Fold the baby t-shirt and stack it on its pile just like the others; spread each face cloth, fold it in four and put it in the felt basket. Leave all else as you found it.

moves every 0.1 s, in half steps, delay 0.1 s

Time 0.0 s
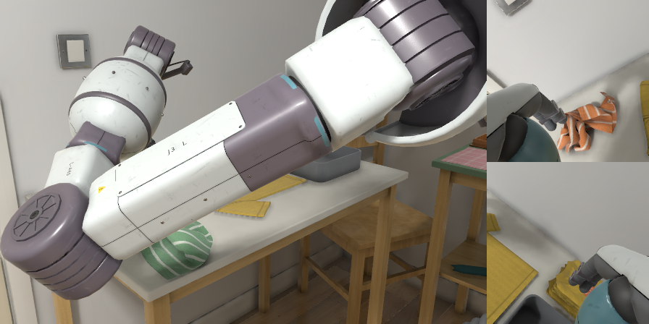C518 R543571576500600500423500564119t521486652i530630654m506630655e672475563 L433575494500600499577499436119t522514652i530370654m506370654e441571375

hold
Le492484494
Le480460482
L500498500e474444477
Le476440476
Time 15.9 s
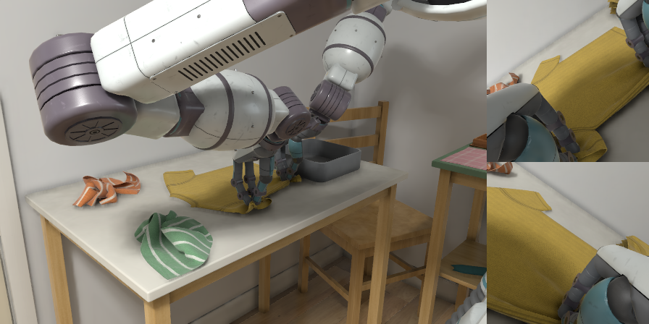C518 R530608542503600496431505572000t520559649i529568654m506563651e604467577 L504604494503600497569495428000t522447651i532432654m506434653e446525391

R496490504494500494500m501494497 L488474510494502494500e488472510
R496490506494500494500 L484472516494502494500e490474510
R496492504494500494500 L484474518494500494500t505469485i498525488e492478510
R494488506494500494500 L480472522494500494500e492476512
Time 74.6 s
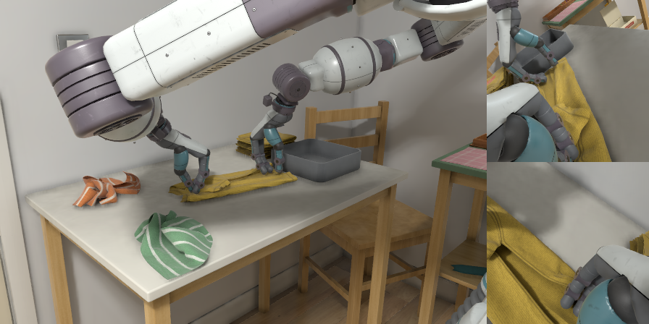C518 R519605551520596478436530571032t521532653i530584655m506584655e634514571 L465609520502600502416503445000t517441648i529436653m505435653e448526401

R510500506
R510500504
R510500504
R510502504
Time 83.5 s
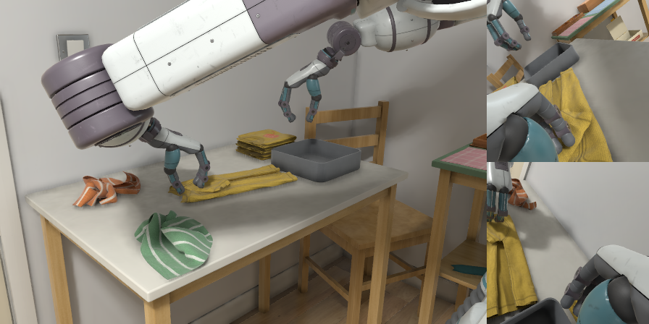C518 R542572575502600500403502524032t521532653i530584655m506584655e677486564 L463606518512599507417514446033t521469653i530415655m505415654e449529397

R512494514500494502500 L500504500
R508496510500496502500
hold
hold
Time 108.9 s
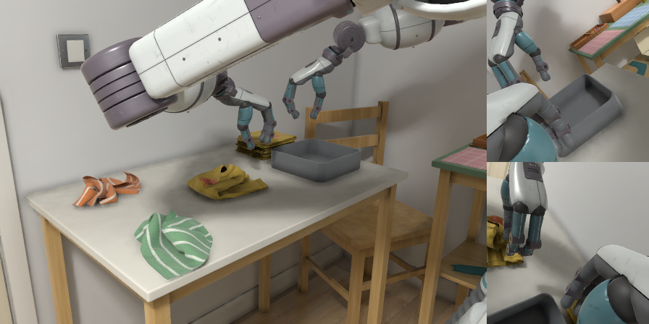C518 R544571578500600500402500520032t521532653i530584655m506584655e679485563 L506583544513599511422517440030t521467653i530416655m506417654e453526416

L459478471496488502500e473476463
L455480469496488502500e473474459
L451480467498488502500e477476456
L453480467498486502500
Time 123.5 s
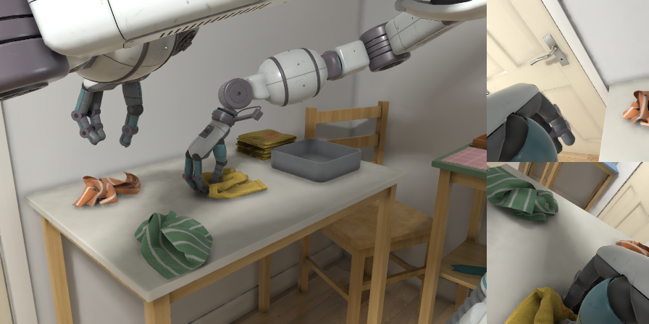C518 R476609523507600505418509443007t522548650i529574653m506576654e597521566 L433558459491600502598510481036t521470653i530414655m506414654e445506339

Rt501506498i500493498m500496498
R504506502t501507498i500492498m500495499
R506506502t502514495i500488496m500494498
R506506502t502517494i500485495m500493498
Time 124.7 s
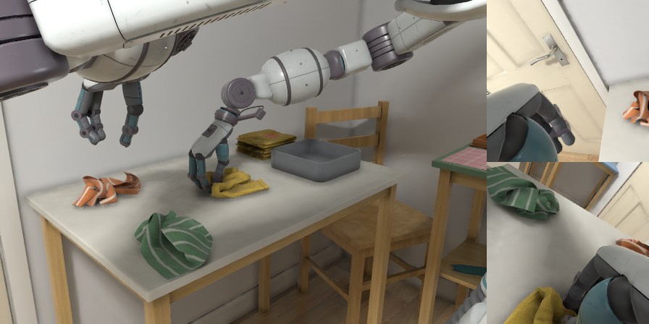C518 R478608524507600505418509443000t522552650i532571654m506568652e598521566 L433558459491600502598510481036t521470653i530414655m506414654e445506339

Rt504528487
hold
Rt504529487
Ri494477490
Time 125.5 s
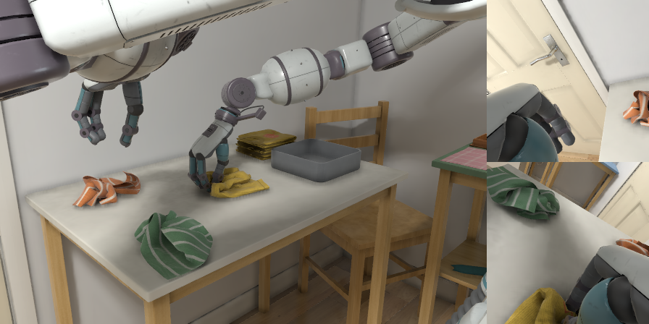C518 R478608524507600505418509443000t519552651i525571654m506568653e599521566 L433558459491600502598510481036t521470653i530414655m506414654e445506339

Rt506531485m501489495
Rt505531485
hold
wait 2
R502502500
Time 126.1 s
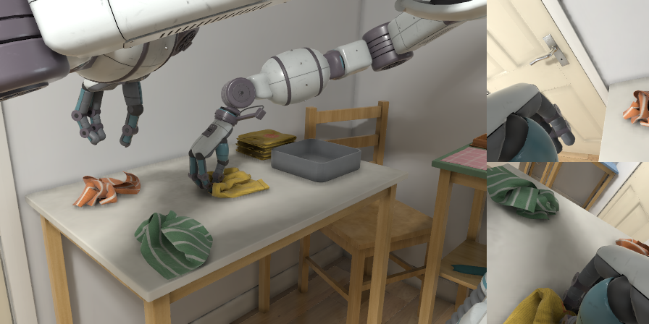C518 R478608524507600505418509443000t521552651i531570654m506567654e598521566 L433558459491600502598510481036t521470653i530414655m506414654e445506339

hold
R504498500
R504490500
R502484500i498475489
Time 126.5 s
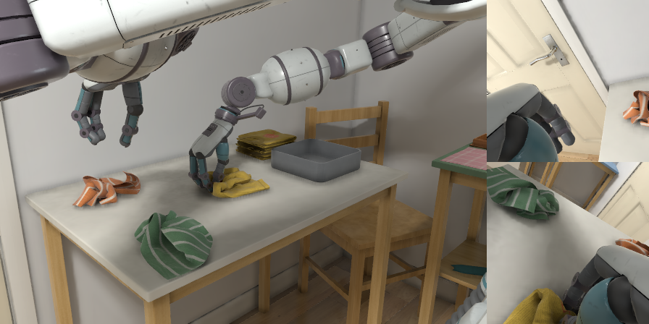C518 R478607525507600505418509443000t522552651i531570654m506567654e599521567 L433558459491600502598510481036t521470653i530414655m506414654e445506339

R500480500
R500476500
R500474500
R502476502m500489495
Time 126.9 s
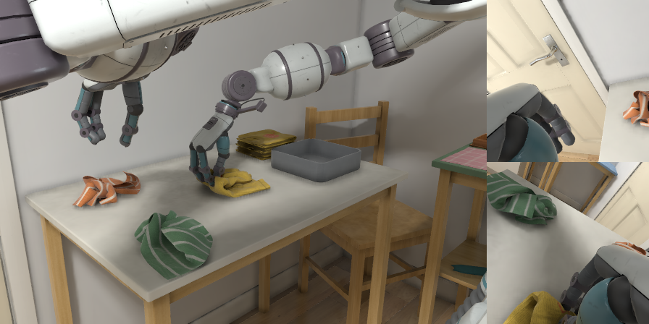C518 R478602525507600505418509443000t522551651i532569655m506567654e600519568 L433558459491600502598510481036t521470653i530414655m506414654e445506339

R502476502
R502474504
R502472504t504532485i496475489
R504470508498502502500
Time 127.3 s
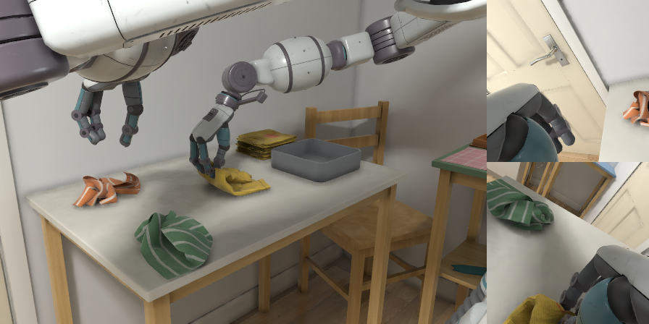C518 R479597525507600505418509443000t522551651i533569655m505566654e601516569 L433558459491600502598510481036t521470653i530414655m506414654e445506339

R506466510e514480510
R506462514498502502500t504533484i496475488m501489494
R506458516498504502500
R508458518i496474488
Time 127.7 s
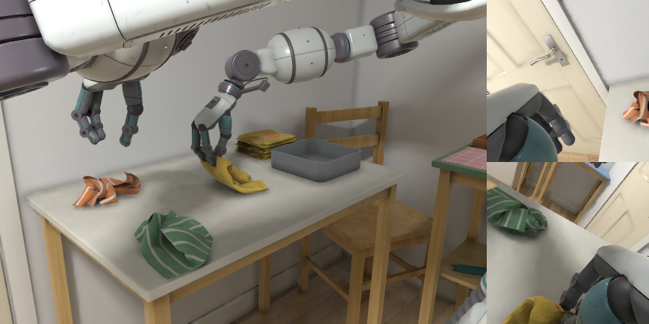C518 R480589528505600503417506445000t521552651i530569655m505566653e605512571 L433558459491600502598510481036t521470653i530414655m506414654e445506339

R508456518500504500500
R508454520498506502500
R508454520498506502500
R510456520498504502500
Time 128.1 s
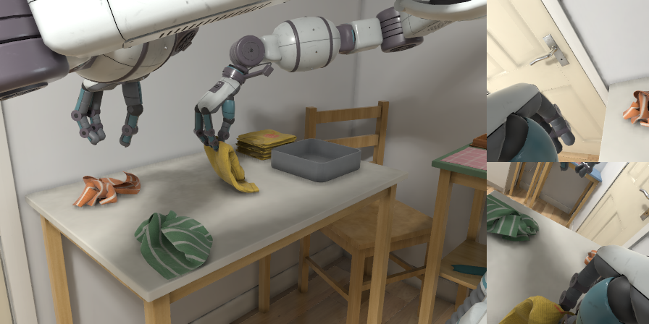C518 R482579532504600503415505448000t522551652i533568655m505565653e609508573 L433558459491600502598510481036t521470653i530414655m506414654e445506339

R510454522498506502500e522474510
R508456522498506502500e522474510
R508456520498504502500e520478508
R510462520498504502500
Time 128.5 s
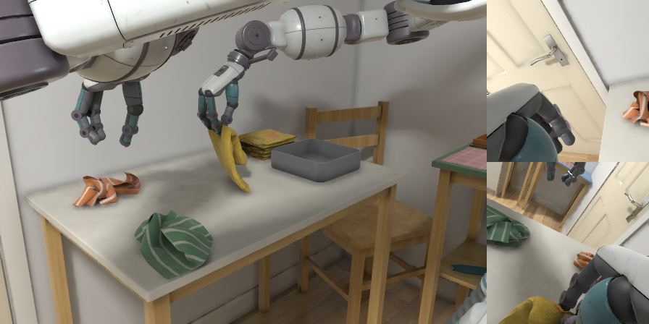C518 R484570536502600501413503451000t522551652i533568655m505565653e614504575 L433558459491600502598509481036t521470653i530414655m506414654e445506339

R508462520498506502500
R506466518
R506470516500504502500
R504476512
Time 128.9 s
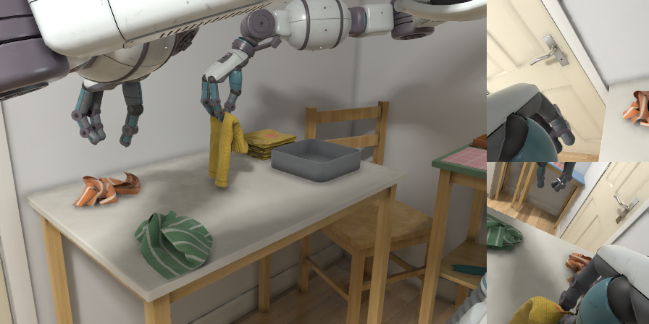C518 R485562540501600500411501454000t522551652i533568655m505565653e617501575 L433558459491600502598510481036t521470653i530414655m506414654e445506339

R504482510498502502500
R504486506
R504492506500502500500
R500496502
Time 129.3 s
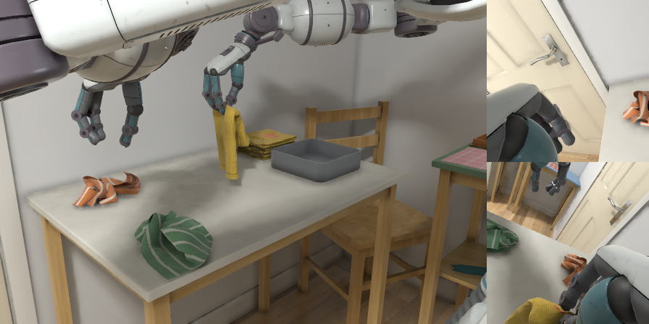C518 R486559542500600500410500456000t522551652i533568655m505565653e619500576 L433558459491600502598510481036t521470653i530414655m506414654e445506339

hold
hold
hold
hold
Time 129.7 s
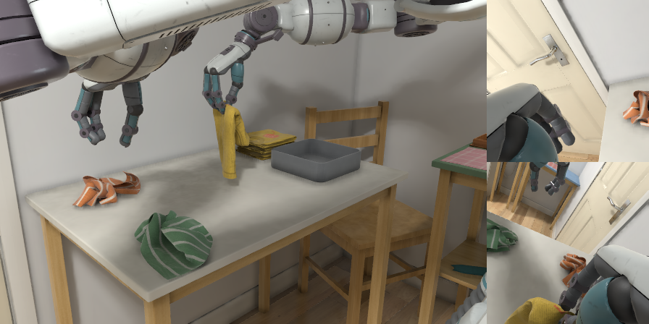C518 R486559542500600500410500456000t522551652i533568655m505565653e619500576 L433558459491600502598510481036t521470653i530414655m506414654e445506339

hold
hold
hold
hold
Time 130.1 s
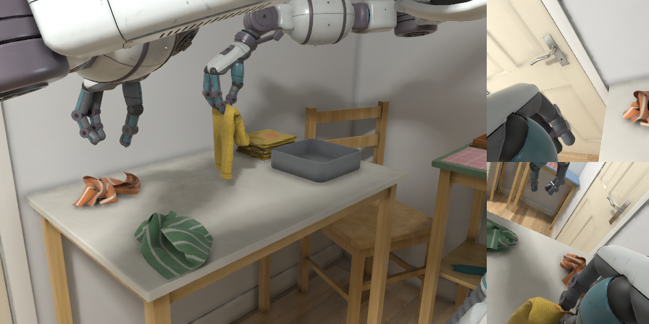C518 R486559542500600500410500456000t522551652i533568655m505565653e619500576 L433558459491600502598510481036t521470653i530414655m506414654e445506339

hold
hold
hold
hold
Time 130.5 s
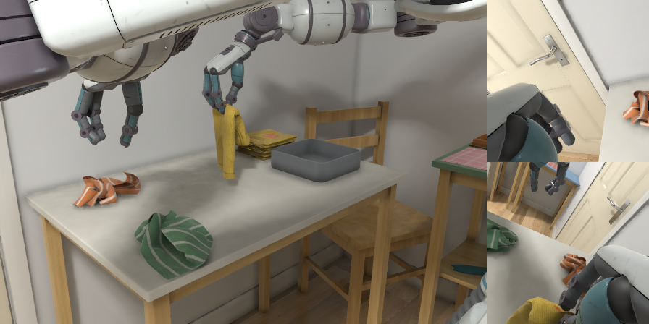C518 R486559542500600500410500456000t522551652i533568655m505565653e619500576 L433558459491600502598510481036t521470653i530414655m506414654e445506339

hold
hold
hold
hold
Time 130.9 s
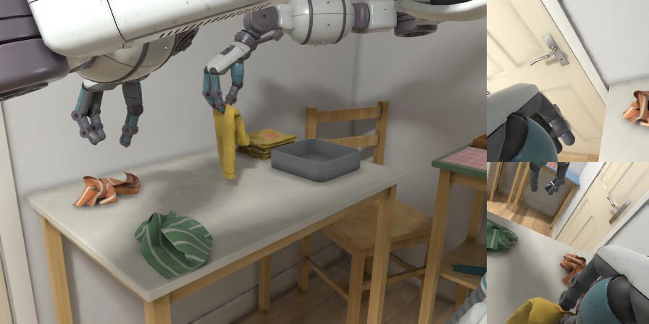C518 R486559542500600500410500456000t522551652i533568655m505565653e619500576 L433558459491600502598510481036t521470653i530414655m506414654e445506339

hold
hold
hold
hold
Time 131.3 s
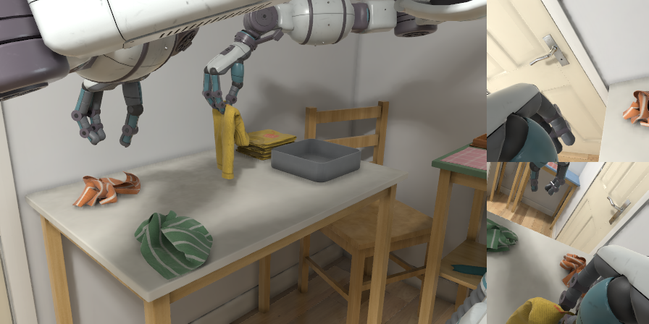C518 R486559542500600500410500456000t522551652i533568655m505565653e619500576 L433558459491600502598510481036t521470653i530414655m506414654e445506339

hold
hold
hold
hold
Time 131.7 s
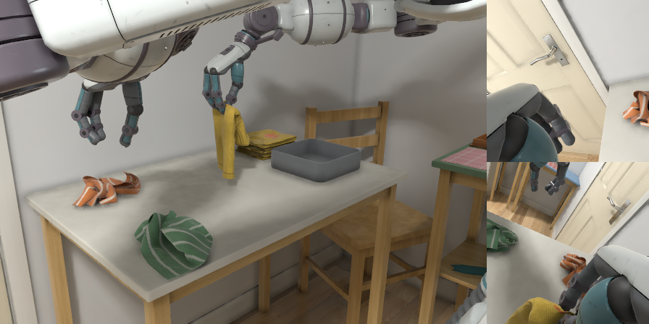C518 R486559542500600500410500456000t522551652i533568655m505565653e619500576 L433558459491600502598510481036t521470653i530414655m506414654e445506339

hold
hold
hold
hold
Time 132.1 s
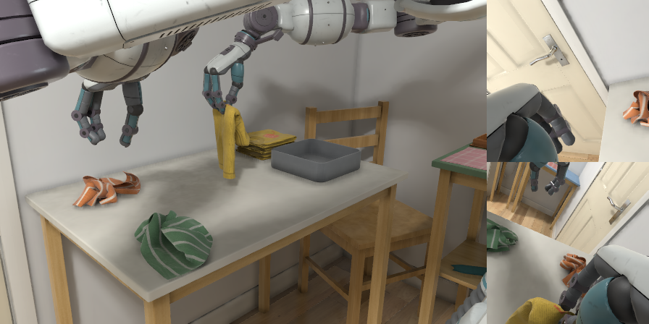C518 R486559542500600500410500456000t522551652i533568655m505565653e619500576 L433558459491600502598510481036t521470653i530414655m506414654e445506339

hold
hold
hold
R500498502500502500500
R500498504500506500500
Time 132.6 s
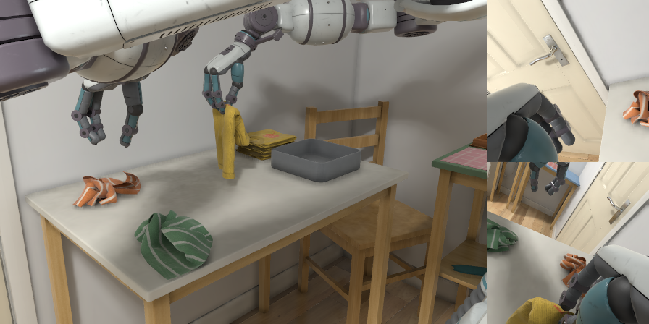C518 R486559542500600500410500456000t522551652i533568655m505565653e619499576 L433558459491600502598510481036t521470653i530414655m506414654e445506339

R500500504500508500500
R500500506500510500500
R500500508500512500500
R500498510500516500500
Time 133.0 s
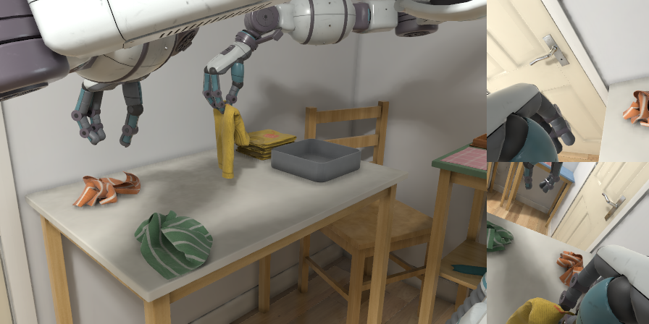C518 R486559543500600500408500462000t522551652i533568655m505565653e620499576 L433558459491600502598510481036t521470653i530414655m506414654e445506339

R500500508500518500500e506490502
R500500510502520498500
R500498512502520498500
R500498514500522500500
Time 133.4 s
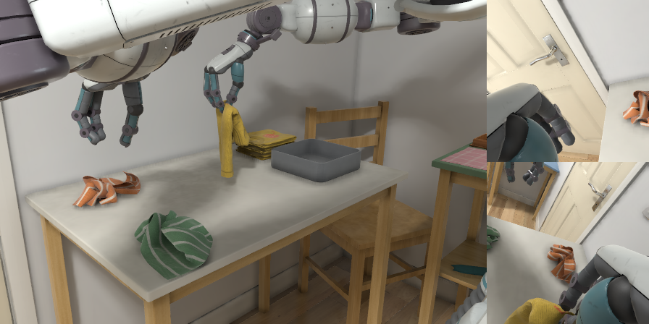C518 R486559545501600500403501475000t522551652i533568655m505565653e621498576 L433558459491600502598510481036t521470653i530414655m506414654e445506339

R500500514500524500500
R500500516500526498500
R500498516502528498500
R500498516502530498500
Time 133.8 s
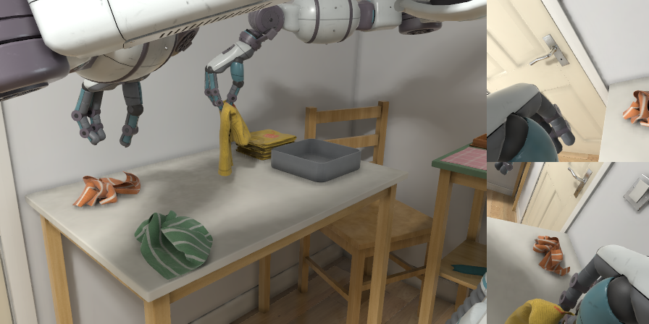C518 R486558549502600500400502493000t522551652i533568655m505565653e622498576 L433558459491600502598510481036t521470653i530414655m506414654e445506339

R500498516500530498500
R500500518500530498500
R500500518500530498500
R500500518500530498500e494498500
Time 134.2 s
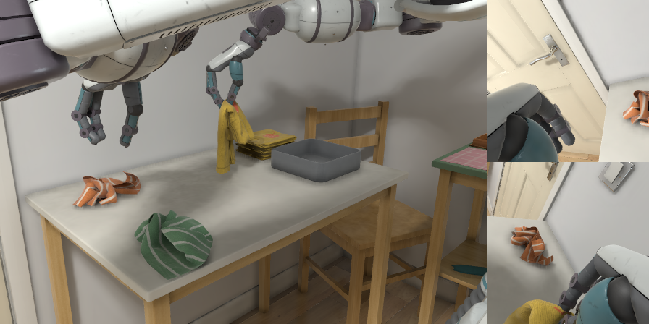C518 R486558552504600499401504515000t522551652i533568655m505565653e622499576 L433558459491600502598510481036t521470653i530414655m506414654e445506339

R500498518502532498500e494496500
R500498518502532498500e492500500
R500500518500532498500e490502500
R500500520500532498500
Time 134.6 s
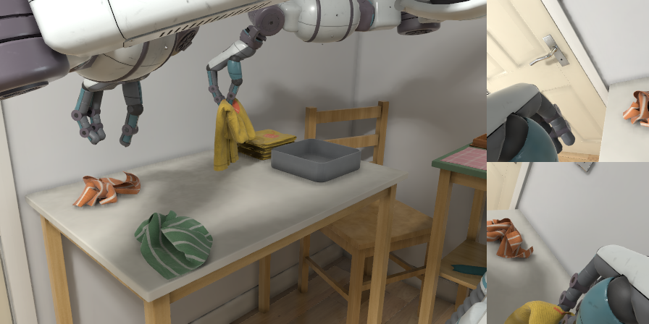C518 R486558556505600498408505538000t521551652i533568655m505565653e620499576 L433558459491600502598509481036t521470653i530414655m506414654e445506339

R500496520500532498500
R500498520500532498500
R502502518500532498500
R502500518500532498500
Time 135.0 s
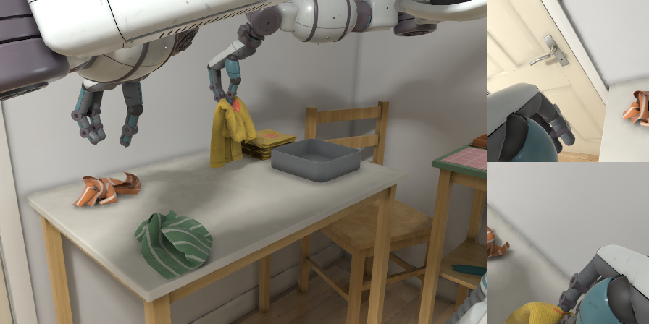C518 R486558560505600496419506559000t521551652i533568655m505565653e617500576 L433558459491600502598510481036t521470653i530414655m506414654e445506339

R500498520498530498500
R500498520498528498500
R500500518500528498500e482498498
R502502516500528498500e482496498
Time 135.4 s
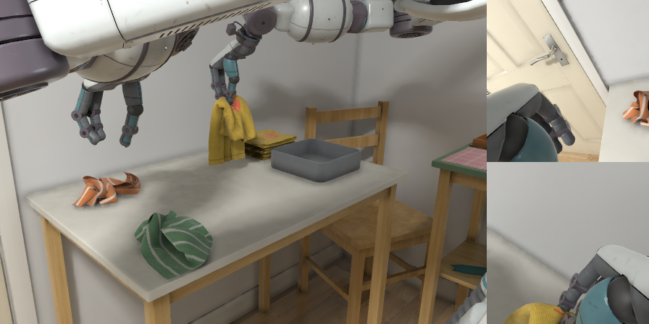C518 R487558565505600493434508575000t521551652i533567655m505566653e614500575 L433558459491600502598510481036t521470653i530414655m506414654e445506339

R502500516498526498500
R502500518498526498500
R500500518498526498500
R500500518498526498500
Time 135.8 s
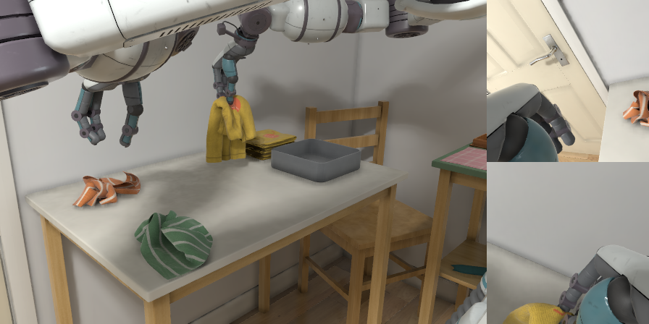C518 R487558568504599491450510586000t521551652i533567655m505566654e611501575 L433558459491600502598509481036t521470653i530414655m506414654e445505339

R502500520498526498500
R504500522498528498500
R504500520498530498500
R504500522498530498500
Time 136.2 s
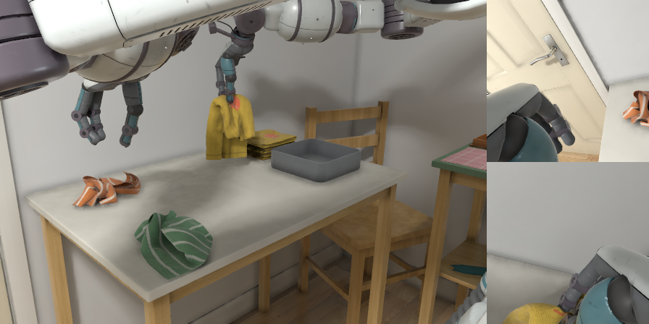C518 R488558572503599488469513594000t521551652i533567655m505566654e608502574 L433558459491600502598510481036t521470653i530414655m506414654e445505339

R502500522496530498500e482496500
R504500524496530498500
R504500524496532498500
R504498526496532500500
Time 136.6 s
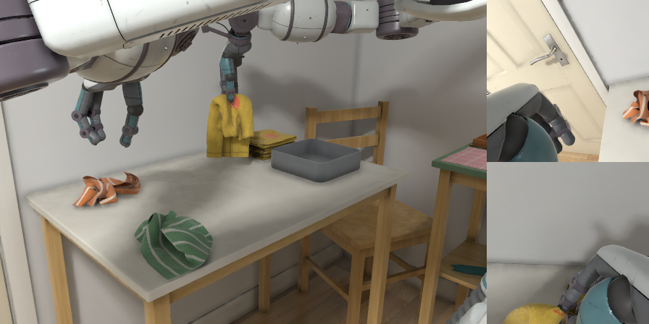C518 R488558577501599484491516598000t521551652i533567655m505566654e605502574 L433558459491600501598509481036t521470653i530414655m506414654e445506339

R504500524496532500500
R504500524496532500500
R504500524496530500500
R506500524496530500500
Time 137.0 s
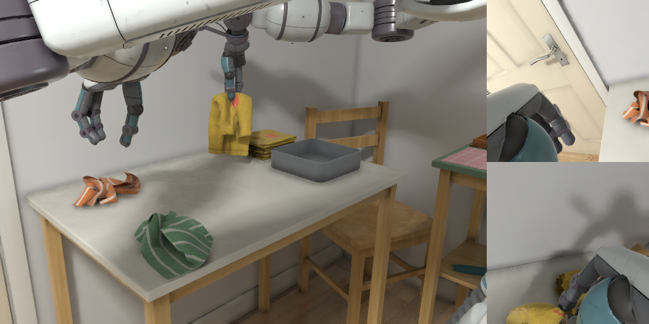C518 R489558582496598481514519597000t521551652i533567655m505566654e602503573 L433558459491600502598510481036t521470653i530414655m506414654e445506339

R504500524496530500500
R504500522496530500500e486498498
R506502522496530500500
R506498524498528500500
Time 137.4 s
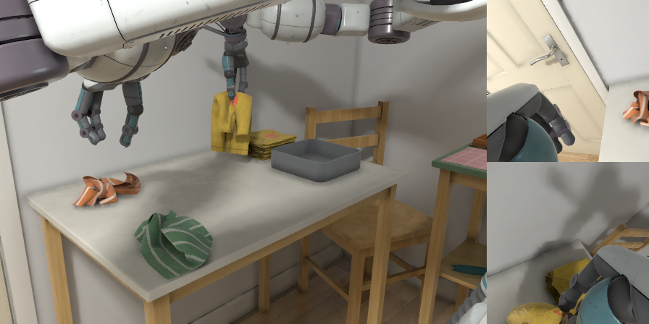C518 R490558587492597479535523591000t521551652i533567655m505566654e600504573 L433558459491600502598510481036t521470653i530414655m506414654e445506339

R504500520498526502500
R504500520498526502500
R504502518496524502500
R504500518496522502500e494486502
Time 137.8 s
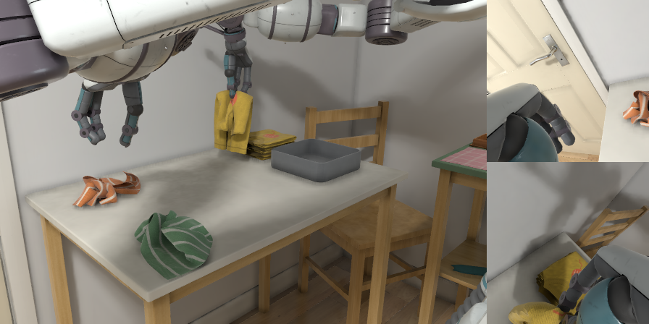C518 R491558592486597479552525582000t521551652i533567655m505566654e598505572 L433558459491600502598510481036t521470653i530414655m506414654e445506339

R504498516498522502500e496472504
R504496516498520500500e496480502
R504500514498518500500e494496500
R502504512498516502500e496504500
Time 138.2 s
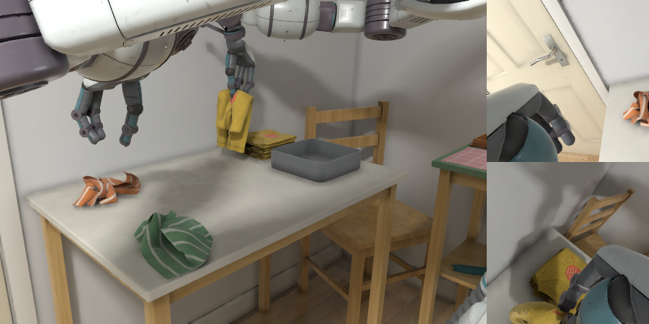C518 R492558595482596479564527572000t520551652i533567655m505566654e597502573 L433558459491600502598510481036t521470653i530414655m506414654e445506339

R502500510498514502500
R502498508500510502500
R502500506500508500500
R502498504500506500500
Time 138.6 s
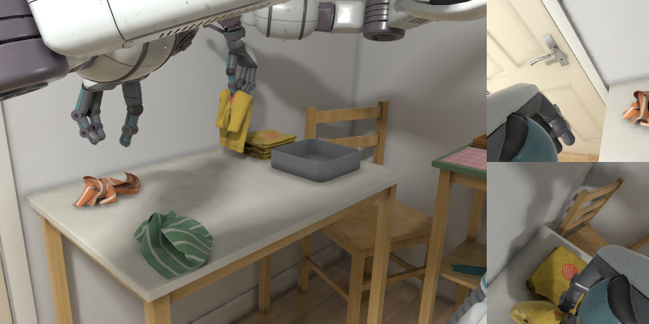C518 R492558597479596481570529566000t520551652i533567655m505566654e597502572 L433558459491600502598510481036t521470653i530414655m506414654e445506339

R500498504500504500500
hold
hold
hold
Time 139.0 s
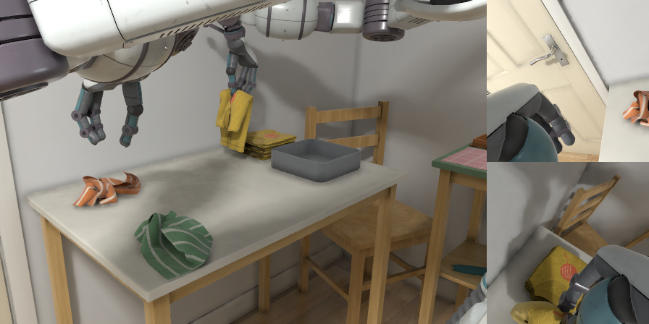C518 R492558598478596481571529564000t520551652i533567655m505566654e597502572 L433558459491600502598510481036t521470653i530414655m506414654e445506339

hold
hold
hold
hold
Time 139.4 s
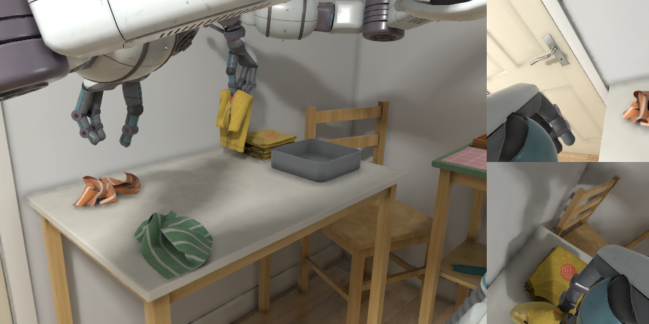C518 R492558598478596481571529564000t520551652i533567655m505566654e597502572 L433558459491600502598510481036t521470653i530414655m506414654e445506339

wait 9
R502502502
R506502504
R512504510
R514504514
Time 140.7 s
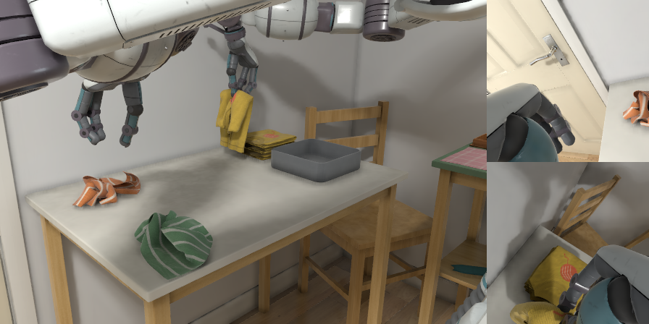C518 R493558598479596481571529564000t520551652i533567655m505566654e598502573 L433558459491600502598509481036t521470653i530414655m506414654e445506339

R518506516
R520508518
R524508520
R524508520
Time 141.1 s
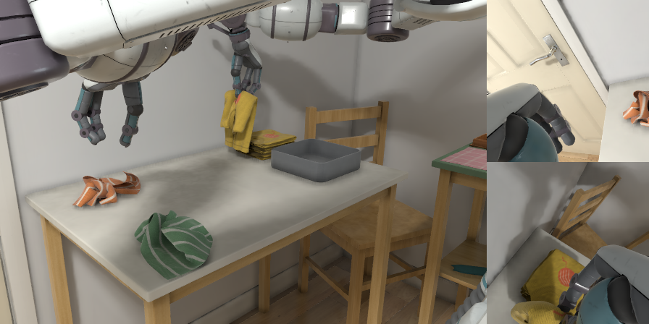C518 R497560602478596481571529564000t520551652i533567655m505566654e602503573 L433558459491600502598509481036t521470653i530414655m506414654e445506339

R522510518
R520510516
R520510516
R518510516e518496504
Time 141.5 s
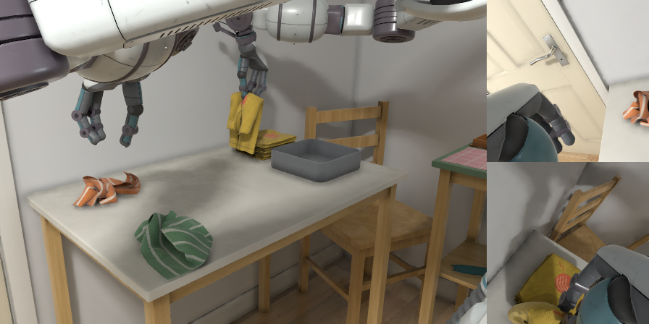C518 R502562606479596481571529564000t520551652i533567655m505566654e606503574 L433558459491600502598509481036t521470653i530414655m506414654e445506339

R516512516e516496504
R516512516e514498502
R518512516
R518512518
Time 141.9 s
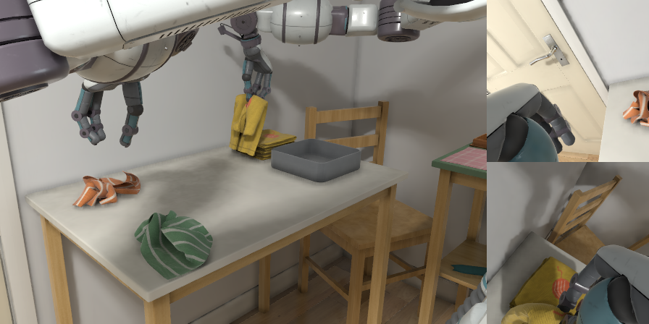C518 R505564609479596481571529564000t520551652i533567655m505566654e609503574 L433558459491600502598510481036t521470653i530414655m506414654e445506339

R518516516
R516516516
R516514516
R518516516
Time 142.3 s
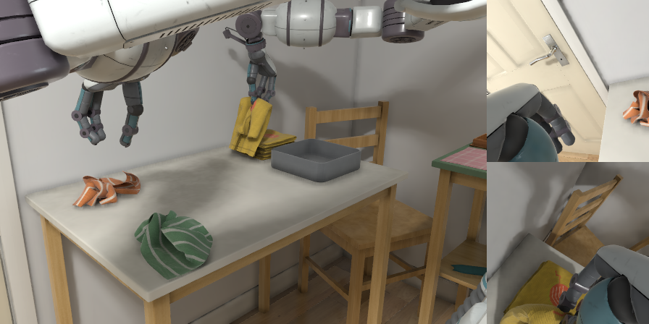C518 R509567613479596481571529564000t520551652i533567655m505566654e612504574 L433558459491600502598510481036t521470653i530414655m506414654e445506339

R518516516
R518516516
R516516516
R516518516
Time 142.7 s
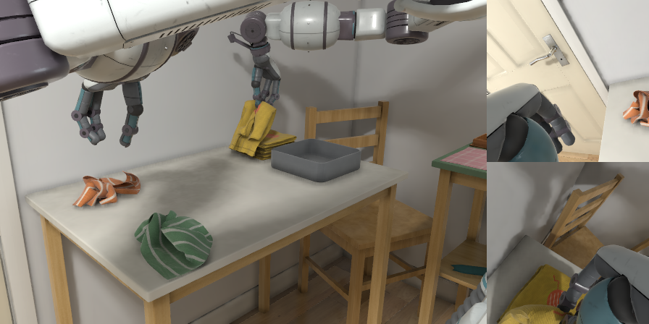C518 R513571616479596481571529564000t520551652i533567655m505566654e615505574 L433558459491600502598510481036t521470653i530414655m506414654e445506339

R518518516
R518518516500502500500
R518518516
R518520516
